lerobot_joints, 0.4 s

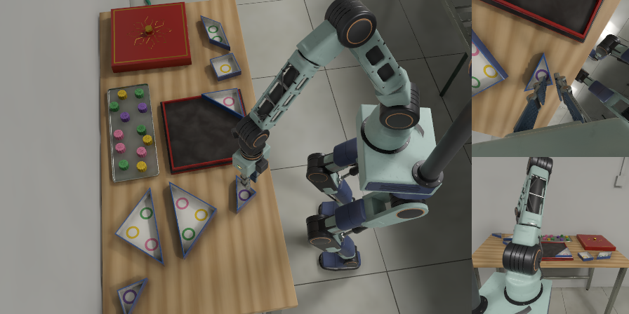R joints 6 28 33 115 -22 42 -101, 434 156 71, 0 1 -100, -64 -77 -1, 22. Torso joints 311. Base. Camera 422 797 1378, 4 -48 -88, -100 -7 -1
{"j1.pos": 6.1, "j2.pos": 28.5, "j3.pos": 32.5, "j4.pos": 115.5, "j5.pos": -22.1, "j6.pos": 41.9, "j7.pos": -100.6, "grip.pos": 16, "t1.pos": 311.2, "forward.pos": 0.0, "left.pos": 0.0, "turn_left.pos": 0.0}

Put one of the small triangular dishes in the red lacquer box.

{"j1.pos": 5.1, "j2.pos": 30.4, "j3.pos": 31.4, "j4.pos": 115.5, "j5.pos": -23.7, "j6.pos": 40.1, "j7.pos": -99.8, "grip.pos": 16, "t1.pos": 311.2, "forward.pos": 0.0, "left.pos": 0.0, "turn_left.pos": 0.0}
